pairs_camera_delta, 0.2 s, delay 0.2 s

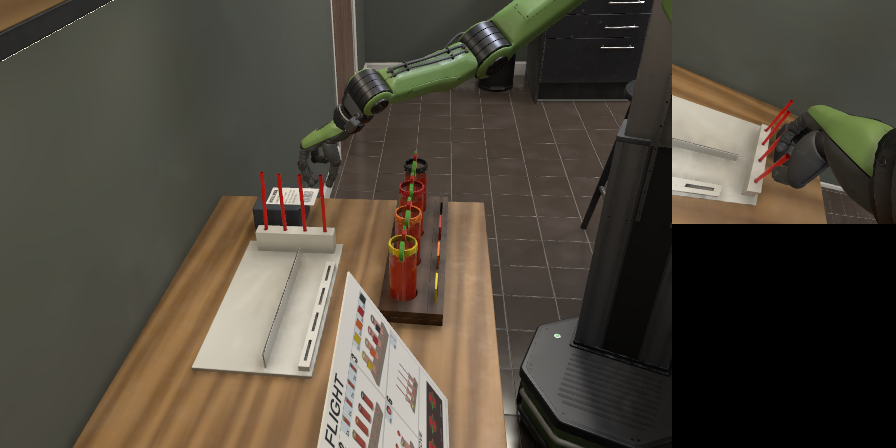R -31 -91 1272, 4 86 50, -91 -18 37, 21, tips 15 29 124, 24 65 125, 6 65 125, -10 40 66. Base. Camera 1644, -6 -84 -55

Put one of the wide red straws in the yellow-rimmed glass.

position x=+0 y=-2 z=+1 rotation rx=+0.0 ry=+0.4 rz=+0.3 grip=+1 thumb thumb_x=+0 thumb_y=+0 thumb_z=+1 index index_x=+0 index_y=+0 index_z=+0 middle middle_x=+0 middle_y=+0 middle_z=+1 ring ring_x=+0 ring_y=-1 ring_z=+0 | base forward=+0 left=+0 turn_left=+0.0
